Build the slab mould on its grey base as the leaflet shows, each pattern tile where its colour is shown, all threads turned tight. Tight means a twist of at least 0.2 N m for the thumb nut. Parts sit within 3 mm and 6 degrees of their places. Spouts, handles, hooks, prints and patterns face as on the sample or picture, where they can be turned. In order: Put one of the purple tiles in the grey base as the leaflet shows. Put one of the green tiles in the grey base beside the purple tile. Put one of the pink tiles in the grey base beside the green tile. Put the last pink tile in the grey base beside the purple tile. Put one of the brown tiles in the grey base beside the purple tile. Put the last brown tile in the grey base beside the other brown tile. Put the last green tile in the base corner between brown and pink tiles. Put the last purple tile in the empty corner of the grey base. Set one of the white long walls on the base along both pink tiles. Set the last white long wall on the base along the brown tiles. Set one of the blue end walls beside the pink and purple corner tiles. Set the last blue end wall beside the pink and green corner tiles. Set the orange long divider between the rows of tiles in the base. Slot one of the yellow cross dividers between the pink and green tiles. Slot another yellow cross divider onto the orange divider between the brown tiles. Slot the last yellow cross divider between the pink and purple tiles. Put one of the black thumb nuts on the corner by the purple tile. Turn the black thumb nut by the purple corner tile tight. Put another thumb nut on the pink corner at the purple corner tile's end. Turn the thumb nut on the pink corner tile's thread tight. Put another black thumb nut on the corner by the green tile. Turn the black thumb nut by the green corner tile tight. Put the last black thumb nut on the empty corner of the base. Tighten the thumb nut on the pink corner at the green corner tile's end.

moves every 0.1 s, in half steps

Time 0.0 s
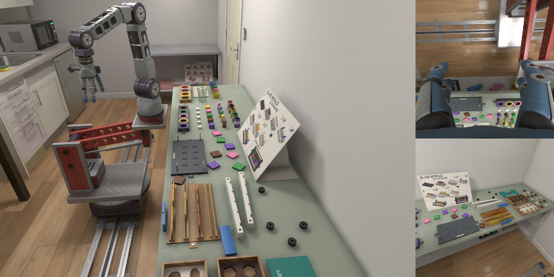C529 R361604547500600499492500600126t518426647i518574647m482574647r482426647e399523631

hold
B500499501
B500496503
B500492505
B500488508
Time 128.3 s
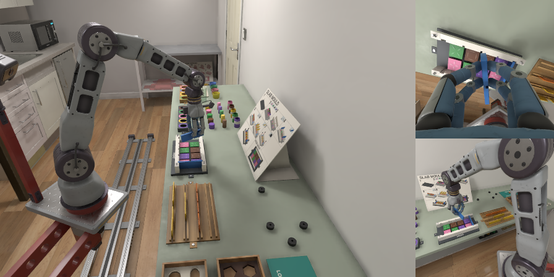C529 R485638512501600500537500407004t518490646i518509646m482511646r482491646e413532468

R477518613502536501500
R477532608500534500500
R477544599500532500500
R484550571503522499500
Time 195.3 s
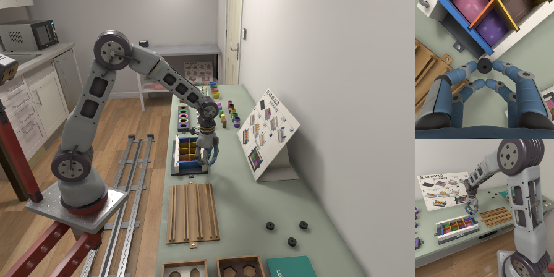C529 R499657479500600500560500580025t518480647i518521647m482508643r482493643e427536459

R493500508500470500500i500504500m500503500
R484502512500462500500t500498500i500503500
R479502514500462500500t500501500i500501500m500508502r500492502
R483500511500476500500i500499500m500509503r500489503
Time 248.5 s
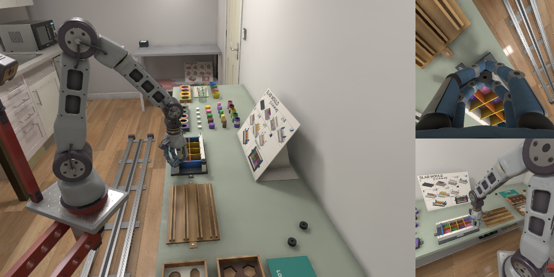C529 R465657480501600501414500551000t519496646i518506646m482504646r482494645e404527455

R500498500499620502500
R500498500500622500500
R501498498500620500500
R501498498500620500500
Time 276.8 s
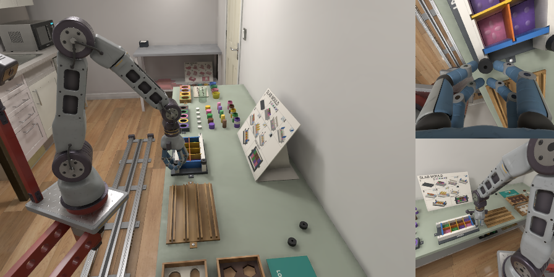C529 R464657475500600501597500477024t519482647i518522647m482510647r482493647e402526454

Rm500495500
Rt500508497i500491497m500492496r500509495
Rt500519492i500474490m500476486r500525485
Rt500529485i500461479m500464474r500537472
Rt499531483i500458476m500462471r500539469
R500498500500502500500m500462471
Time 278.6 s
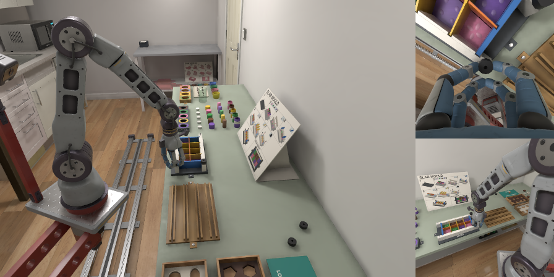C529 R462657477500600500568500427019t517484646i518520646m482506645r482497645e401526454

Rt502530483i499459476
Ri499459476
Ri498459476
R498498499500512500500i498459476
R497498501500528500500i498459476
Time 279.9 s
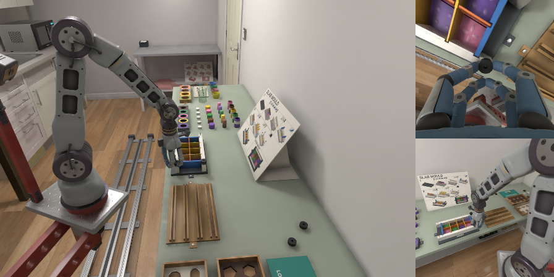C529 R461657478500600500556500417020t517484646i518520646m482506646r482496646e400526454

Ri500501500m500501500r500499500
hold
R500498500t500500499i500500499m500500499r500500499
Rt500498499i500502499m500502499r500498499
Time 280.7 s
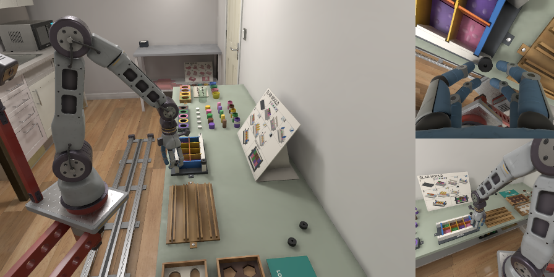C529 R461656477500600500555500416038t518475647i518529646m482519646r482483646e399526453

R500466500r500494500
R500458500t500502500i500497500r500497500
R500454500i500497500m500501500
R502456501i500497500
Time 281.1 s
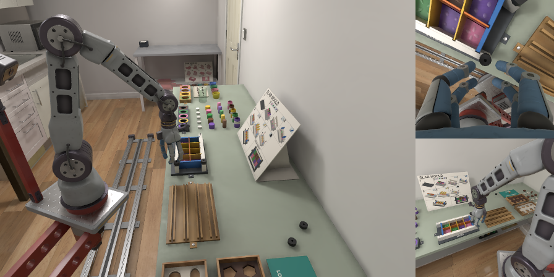C529 R461648477501600501555500416034t518477647i518527646m482522646r482477646e393524451

R500472500i500497500
R500490500i500497500
hold
hold
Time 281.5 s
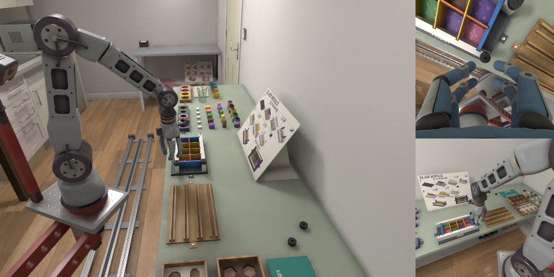C529 R461644477500600501555500416030t518477647i518523646m482523647r482477646e391524450

B496499495
B486494481
B473486462
B462480447
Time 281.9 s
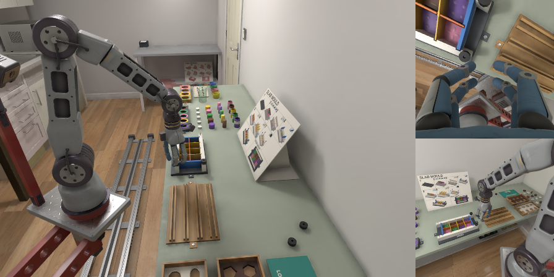C529 R469644462500600500549500413030t518477647i518523646m482523647r482477646e396524443

B459478442
B464479449
B476484464
B490492484
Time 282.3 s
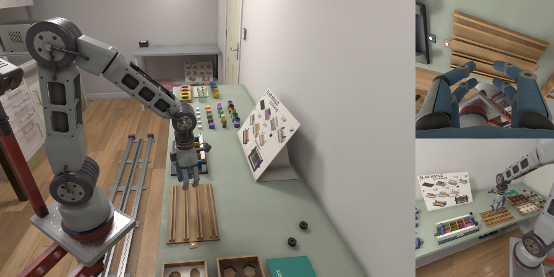C529 R482644430500600501538501407030t518477647i518523646m482523647r482477646e407524419

hold
hold
hold
hold
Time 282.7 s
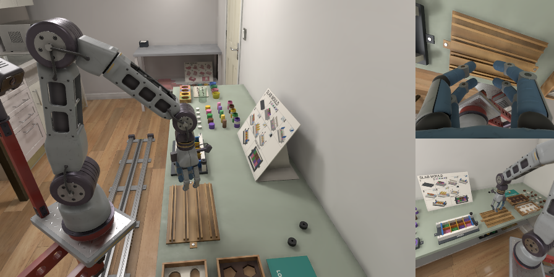C529 R482644431500600500538500407030t518477647i518523646m482523647r482477646e408524418

hold
R516500491500492500500
R536500481500484500500
R559502466500474500500
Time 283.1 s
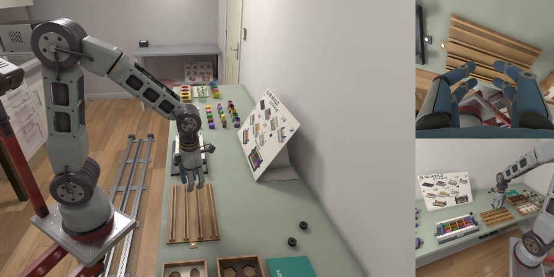C529 R486644429500600500544500410030t518477647i518523646m482523647r482477646e410524418

R574502456500468500500
R587502450500464500500
R590500449500462500500
R589502451500460500500
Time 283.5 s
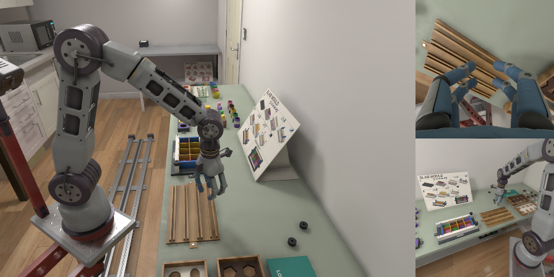C529 R504644419500600501566501425030t518477647i518523646m482523647r482477646e424528417

R589502451501460498500
R589502451499462497500
R590500449498462499500
R590502449498462499500
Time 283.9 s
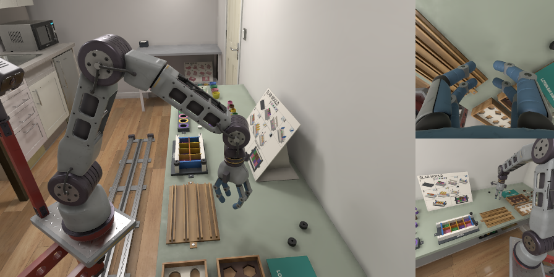C529 R522645408500600500584501445030t518477647i518523646m482523647r482477646e439533413

R590502449500462500500
R589502451501462498500
R587502450501460498500
R587504450501460498500
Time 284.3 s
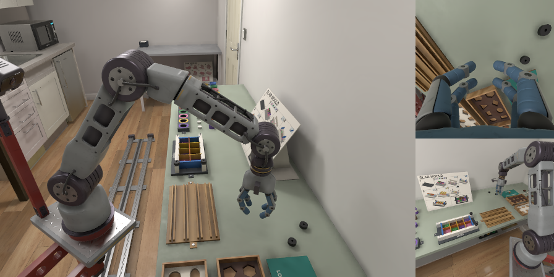C529 R539645398500600501595500470030t518477647i518523646m482523647r482477646e453542409

R590508449498462499500
R590516449498462499500
R587524450498462499500
R582542454501464498500
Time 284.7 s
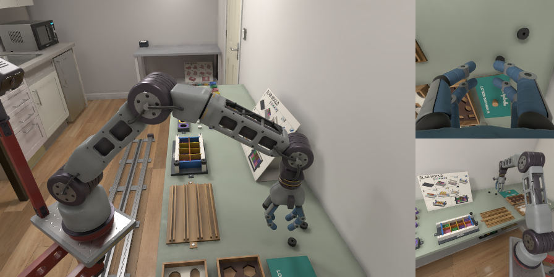C529 R557649387499600500600501496030t518477647i518523646m482523647r482477646e467554403

R572556460501468498500
R547560473501480498500
R522552489
R505530498498498499500
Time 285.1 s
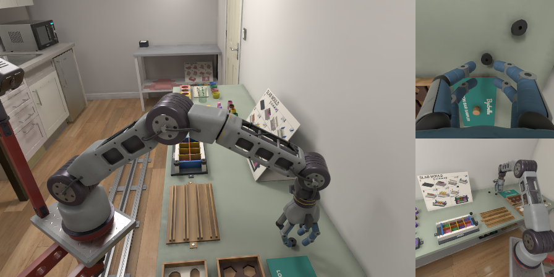C529 R565659383500600501600500508030t518477647i518523646m482523647r482477646e477567400

hold
R500500500
hold
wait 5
R504510500
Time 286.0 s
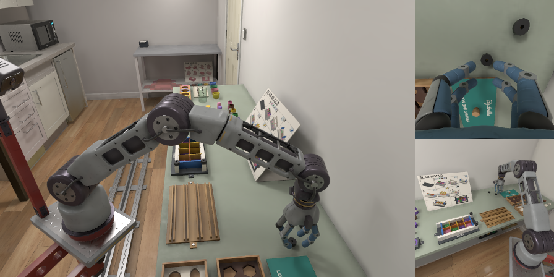C529 R566660383500600500600500509030t518477647i518523646m482523647r482477646e478567400

R507520499
R507530499
R503532499501500498500
R500532500
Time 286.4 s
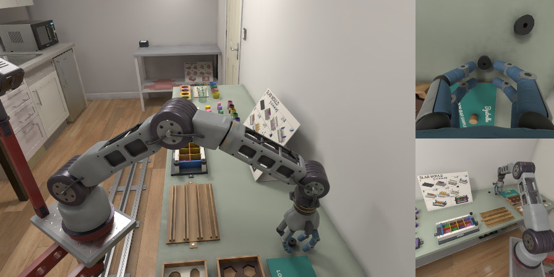C529 R567666383500600501600500509030t518477647i518523646m482523647r482477646e480570399

R500526500
R500516500
hold
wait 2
Rt500504500i500497500m500497500r500503500
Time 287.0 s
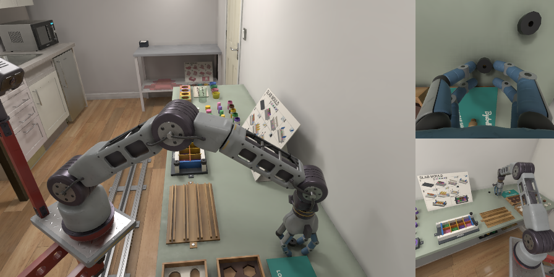C529 R567669383501600501600499509030t518477647i518523646m482523647r482477646e480571399

R500498500t500505500i500496500m500495500r500505500
Rt500505500i500496500
Rt500501500i500501500m500495500r500505500
Rt500502500i500499500m500499500r500501500
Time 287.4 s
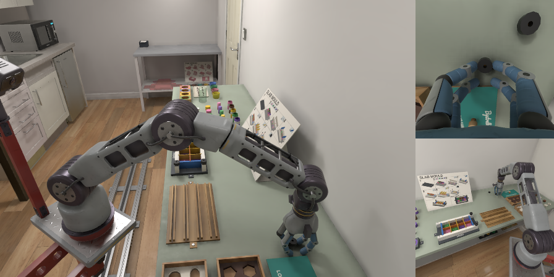C529 R567669383501600501600499509025t518481647i518522647m482518647r482482647e480571399

Rt500507497i500491497m500493497r500507497
Rt500512495i500482494m500486494r500514494
Rt500514494i500478491m500483492r500517492
Ri500479492m500488495r500512495
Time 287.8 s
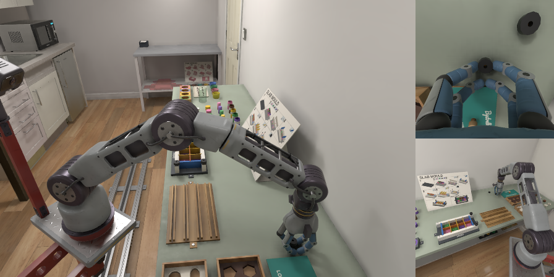C529 R567669383501600501600499509021t518483646i518520646m482506642r482494642e480571399

R500496500t500514495i500478492
R501478503i500479492
R497454510500498500500t500512496i500482494m500496499r500504499
R487428527500492500500t500508497i500489496m500501501r500499501
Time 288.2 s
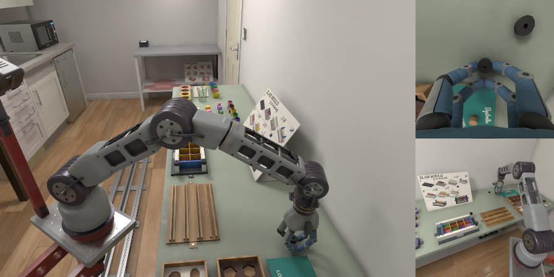C529 R566664383501600501600499509021t518483647i518520646m482506642r482494642e479569400

R479416548500486500500t500507498i500491498m500503502r500497502
R468422571500478500500
R461438588500474500500t500507498i500490497
R456454601501472503500
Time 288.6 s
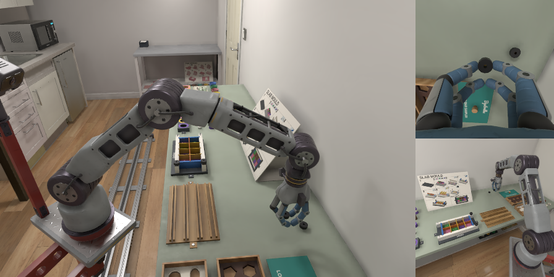C529 R562651394501600501598499520022t518483647i518521647m482509644r482491644e471558407

R454468605501470503500
R453480607500470500500
R453486607500470500500
R452492608502470501500
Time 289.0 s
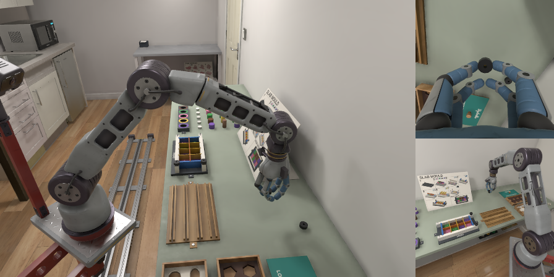C529 R551644418500600500591499542022t518482647i518520647m482509644r482491644e462549417

R454496609502470501500
R452498608500468500500
R452500608500468500500
R452500608502470501500
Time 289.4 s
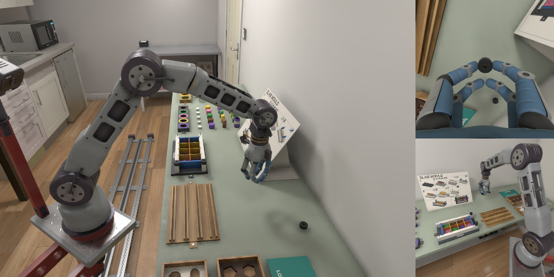C529 R542644440500600500579500561022t518482647i518520647m482509644r482491644e456544426

R452500608502470501500
R452500608500470500500
R452498608500468500500
R452500608502468501500
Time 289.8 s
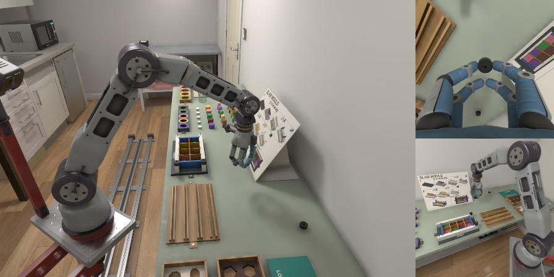C529 R533644459500600500566500575022t518482647i518520647m482509644r482491644e450542435

R452500608502470501500
R452500608500470500500
R452500608500470500500
R452500608502468501500
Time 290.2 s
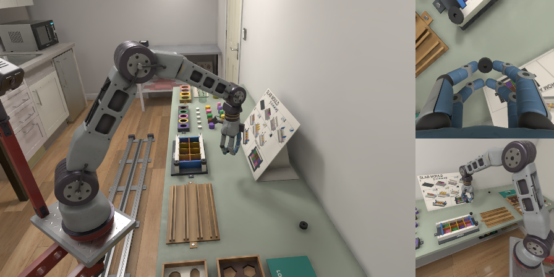C529 R522644484500600500546500589022t518482647i518520647m482509644r482491644e446542444

R452500608502470501500
R452502608500470500500
R452502608500470500500
R454502609502468501500
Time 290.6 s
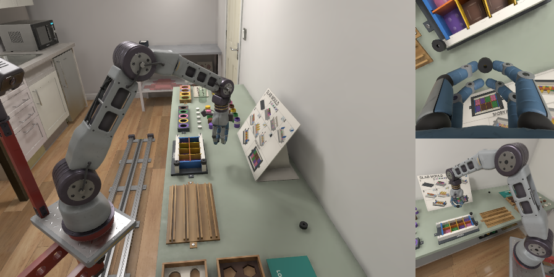C529 R513644507500600500526500597022t518482647i518520647m482509644r482491644e443544454

R452504608502468501500
R452506608502470501500
R452508608501470498500
R455514607501470498500
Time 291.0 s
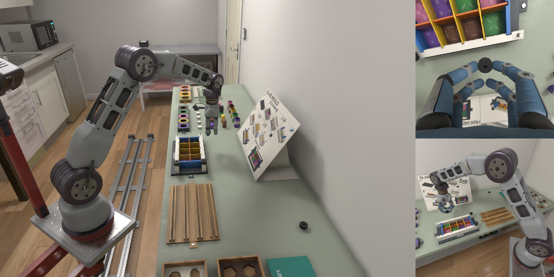C529 R503645529500600500505500600022t518482647i518520647m482509644r482491644e441549465

R456520601500470500500
R467528578502478501500
R477530551502486501500
R489520524i500488496m500499499r500501499
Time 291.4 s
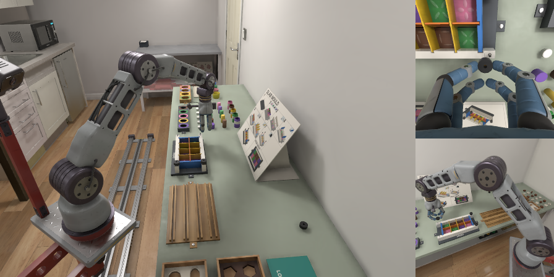C529 R496649544500600500489500599022t518482647i518520647m482509644r482491644e440555475

hold
hold
Rt500508497
hold
hold
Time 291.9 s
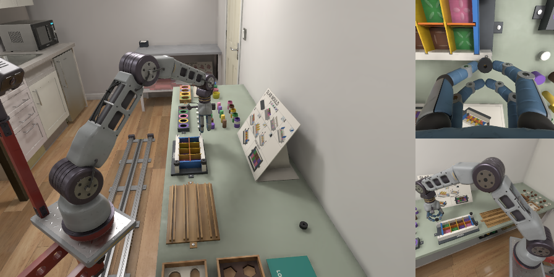C529 R495651546500600501488499599022t518482647i518520646m482508643r482492643e440556476

hold
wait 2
R495506502
R489514503
R491520504
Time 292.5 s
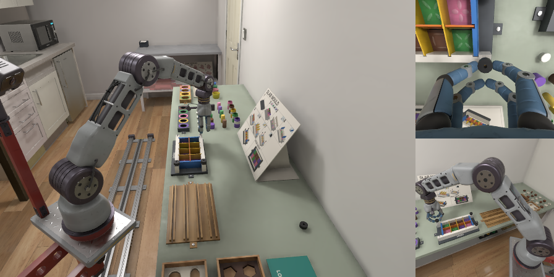C529 R494653546500600501488499599022t518482647i518520646m482508643r482492643e440556476

R496520503
R500512500
hold
hold
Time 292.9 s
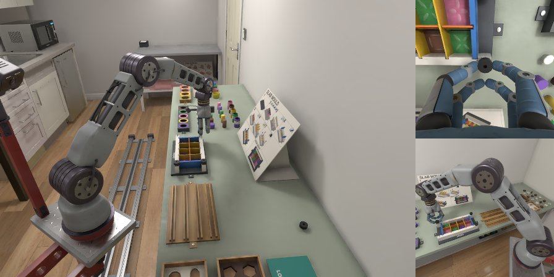C529 R494655546500600501488499599022t518482647i518520646m482508643r482492643e440557477

hold
R500504500500508500500t500506498i500491498
R500506500500516500500t500502499i500497499
R499508497500526500500t500499500i500501500
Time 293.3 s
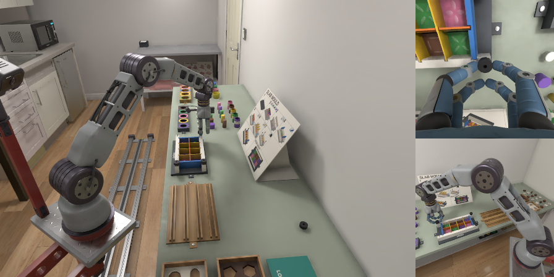C529 R494656546500600501495499600023t518481647i518521647m482508643r482492643e440557477

R500504496500532500500m500501500r500499500
R499502497500524500500i500501500m500502500r500498500
R498500499500508500500t500499500i500501500
R495500502500486500500t500497500i500503500m500504501r500496501
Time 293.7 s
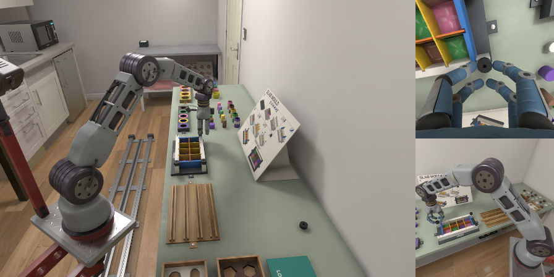C529 R494656546500600501507499600026t518480647i518522647m482510643r482490643e440556477

R489500503500470500500t500496500
R480502503500462500500m500505501r500495501
R475502500500462500500t500499500i500499500m500508502r500492502
R482502499500476500500t500501499m500508502r500492502
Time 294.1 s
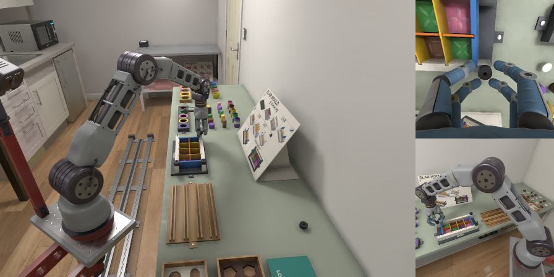C529 R490656546500600501482499598031t518476647i518524647m482516645r482484645e438555477

R491500500500490500500m500507502r500493502
hold
R500500500
hold
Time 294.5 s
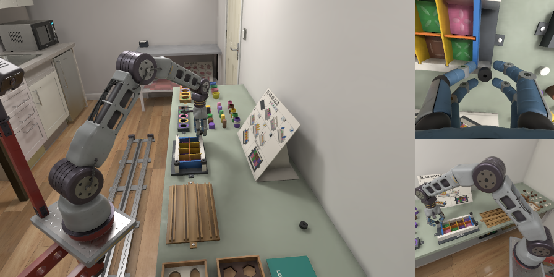C529 R489657546500600501480499598029t518478646i518523647m482521646r482479646e438555477

Rm500501500r500499500
R500500500500492500500t500501500i500498500m500499500r500501500
R500500500500456500500t500504500i500495500m500496500r500504500
R500500500500414500500i500495500
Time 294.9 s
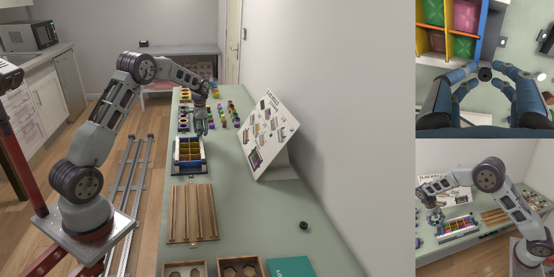C529 R489657546500600501462499592024t518480646i518520647m482520646r482480646e438555477

R500500500501388498500t500504500i500495500m500496500r500504500
R500500500501384498500t500504500i500495500m500496500r500504500
R500500500498382499500t500504500i500495500m500496500r500504500
R500500500498382499500t500504500i500495500m500496500r500504500
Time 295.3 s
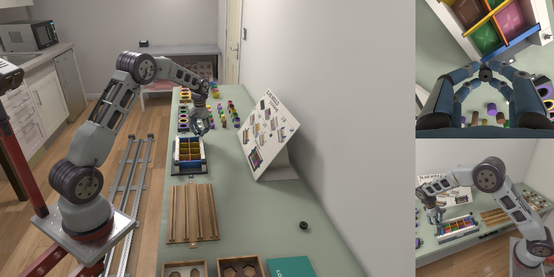C529 R489657546501600500407500536013t518485646i518514647m482515646r482485646e438555477

R500500500500382500500t500504500i500495500m500496500r500504500
R500500500500384500500t500504500i500495500m500496500r500504500
R500500500500384500500t500504500i500495500m500496500r500504500
R500500500500390500500t500504500i500495499m500496500r500504500
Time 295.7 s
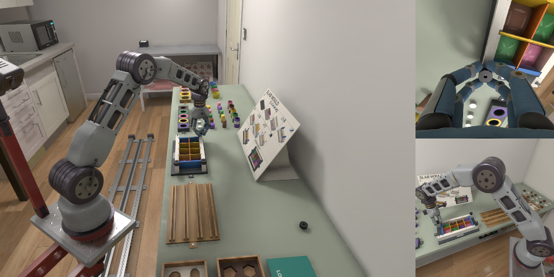C529 R489657546501600501410501457003t518490646i518509647m482510646r482490646e438555477

R500500500500428500500t500504500i500499499m500496500r500504500
R500500500500478500500t500504500m500496500r500504500
R501500498500540500500t500499500i500501500m500496500r500505500
R501500498500588500500t500503499i500494498m500495498r500505498
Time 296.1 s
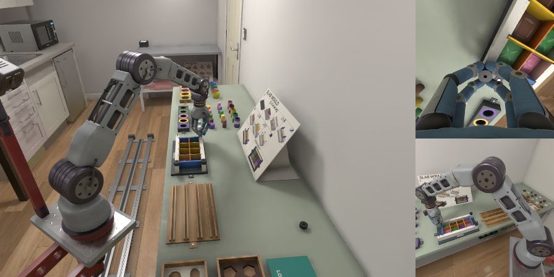C529 R489656546500600501411501455001t518492647i518509646m482508647r482493647e438555477

R501500498500614500500t500512494i500482492m500483491r500516492
R500500500500620500500t500519490i500473485m500473484r500525485
R500500500500622500500t500519490i500473484m500472483r500526484
R502498501500622500500
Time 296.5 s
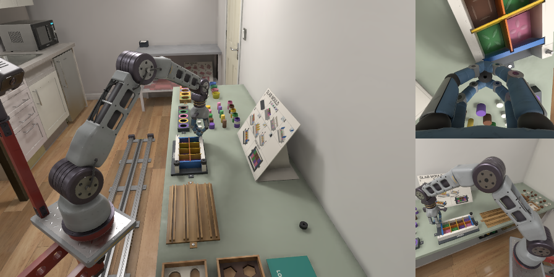C529 R489657546501600501406500535000t519496645i518502644m482505645r482497645e438555477

R502498501500620500500i500477486
R502498501500620500500
R502498501500620500500
R502498501500620500500
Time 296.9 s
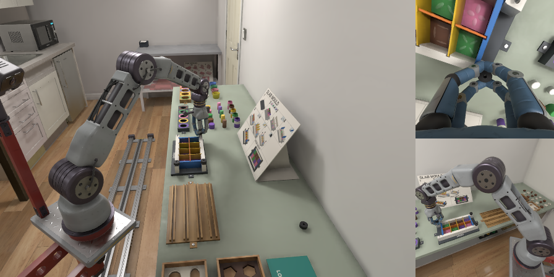C529 R489657546500600500463500593000t519496645i518502644m482505645r482498645e438555477

R502498501500620500500
R502498501500620500500i500477486
R503498499501620498500
R503498499501620498500
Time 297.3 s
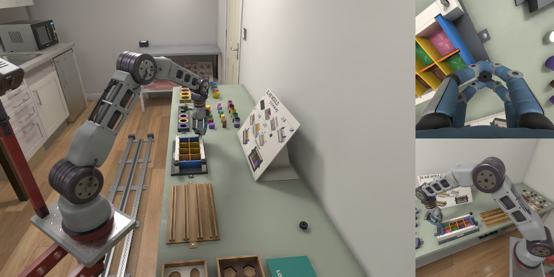C529 R489657546500600500544500590000t519496646i518502644m482505645r482498645e438555477

R503498499500620500500
R503498499502620501500
R503498499500620500500
R503498499500620500500
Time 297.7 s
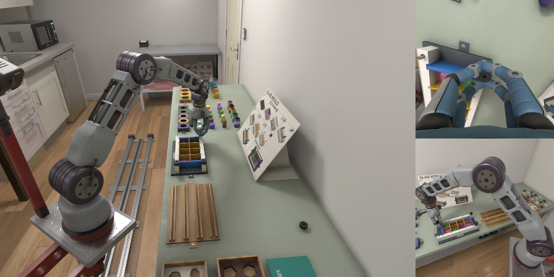C529 R489657546500600501596500528000t519495646i518502644m482504645r482498645e438555477

R503498499500620500500
R503498499500620500500t500518489
R502498501500620500500i500477486m500475485
R502498501500620500500
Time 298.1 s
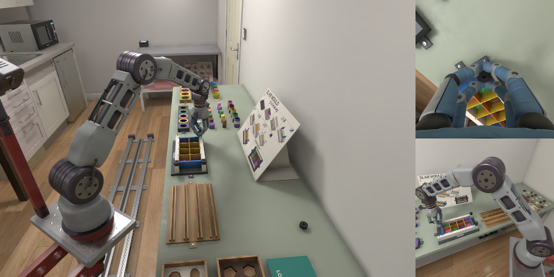C529 R489657546500600501585501447000t519494646i518501644m482504645r482497645e438555477

R502498501500620500500t499519489
R502498501500620500500
R502498501500620500500
R502498501500620500500
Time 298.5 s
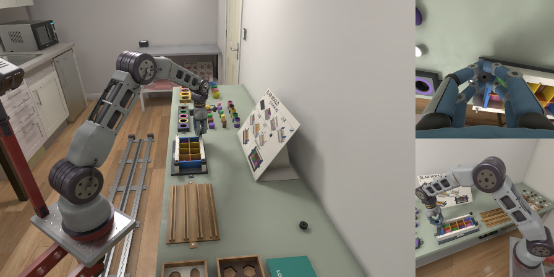C529 R489657546500600501518501402000t519494646i518501644m482504645r482498644e438555477

R502498501498620499500
R502498501498612499500m500474484
R502498501500574500500
hold
